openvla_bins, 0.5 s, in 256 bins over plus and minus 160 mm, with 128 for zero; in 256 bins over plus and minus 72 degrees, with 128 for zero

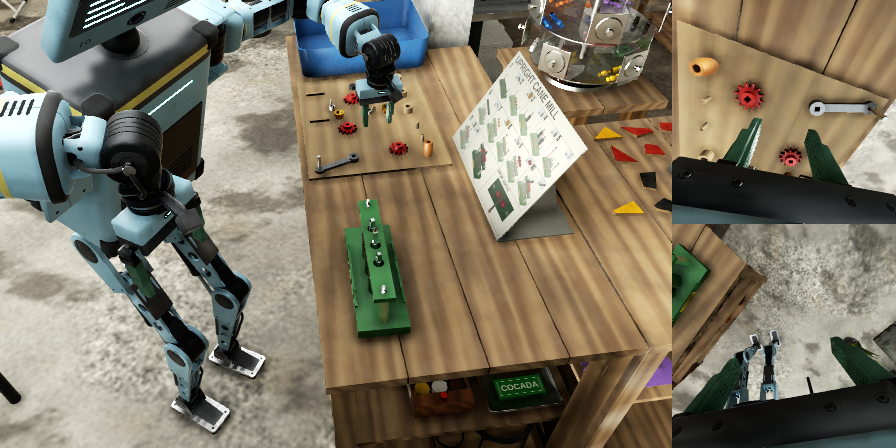R -241 53 839, 4 70 71, -47 64 -61, 110. L 110 -279 1513, 1 64 77, -98 18 -14, 54. Base. Camera 1012, -4 -71 -71

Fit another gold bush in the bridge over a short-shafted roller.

128 128 128 128 128 128 255 135 72 209 131 125 125 125 128 128 128
